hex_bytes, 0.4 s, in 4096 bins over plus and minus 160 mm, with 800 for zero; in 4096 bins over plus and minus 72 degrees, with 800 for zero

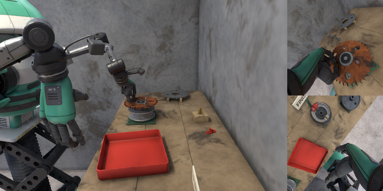R -169 203 454, 6 67 74, -6 74 -67, 96, tips 15 -12 123, 21 106 124, 4 106 125, -13 107 122, -28 104 102. L -84 336 918, 0 100 0, -24 0 -97, 2, tips 18 -34 105, 20 -58 108, 6 -45 63, -10 -42 56, -22 -42 51. Base. Camera 1249, -2 32 95, 100 7 0

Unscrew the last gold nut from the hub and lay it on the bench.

80080080080080080000080080080080080080080080080080080080080080080080C8077F080480C5CEFFF800800800800800800800800800800800800800800800800800800
